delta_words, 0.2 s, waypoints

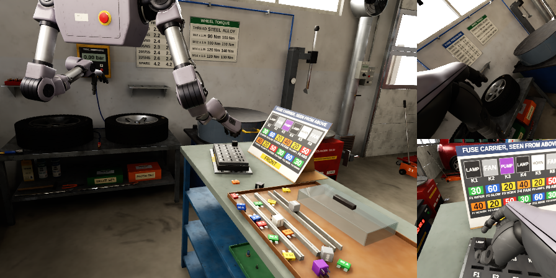R 147 381 1358, 1 80 59, 99 7 -11, 22, tips 15 22 124, 23 73 126, 5 44 74, -11 40 66, -27 38 59. L -608 197 1540, 0 88 48, -25 46 -85, 96, tips 15 12 123, 26 -105 124, 5 -106 125, -16 -106 122, -40 -102 103. Base. Camera 508, 2 29 96, 100 -5 0

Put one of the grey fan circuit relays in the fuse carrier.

R right 36 down 4 near 96 tipnear 12 ccw 3 tipright 7 open 1t500499500i500500500m500500500r500500500l500500500 L right 0 tipaway 0 B500500500
